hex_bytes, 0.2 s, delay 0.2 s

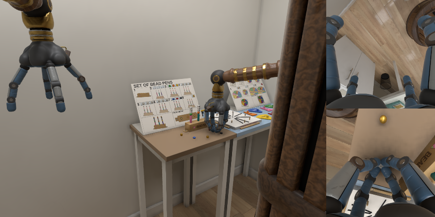R 282 406 955, 0 100 0, -14 0 99, 9, tips 0 -13 179, 14 0 179, 0 15 179, -15 0 179. L -359 135 587, 0 100 0, 79 0 62, 195, tips 0 110 179, 110 0 179, 0 -110 179, -110 0 179. Base. Camera 1225, -1 28 96, 100 2 0

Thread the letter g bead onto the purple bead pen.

800800800800800800FFF800800800800800800800800800800800800800800800800800800000800800800800800800800800800800800800800800800
